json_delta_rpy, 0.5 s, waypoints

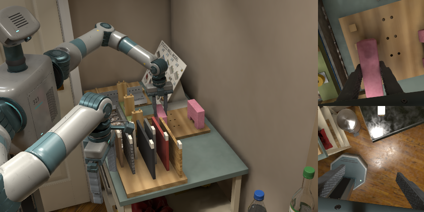R 439 -282 380, 0 0 -100, 0 -100 0, 128. L 435 556 110, 0 0 -100, 92 38 0, 41. Base. Camera 785 -1100 1146, -18 84 -51, 98 19 -4

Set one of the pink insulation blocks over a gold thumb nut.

{"left": {"position": {"x": -44.4, "y": 16.4, "z": 158.9}, "rotation": {"roll": -0.1, "pitch": -0.3, "yaw": 2.7}, "grip": 0.28}, "base": {"forward": -0.1, "left": 0.1, "turn_left": 0.0}}
